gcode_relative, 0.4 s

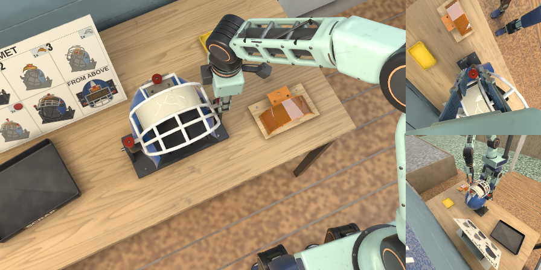R 495 204 1003, 0 1 -100, -99 12 0, 32. Base. Camera 115 367 1976, 30 -9 -95, -29 -96 0

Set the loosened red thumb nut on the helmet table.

G91 G1 X0.0 Y0.0 Z0.0 A0.0 B-0.1 C-30.8 S0.8
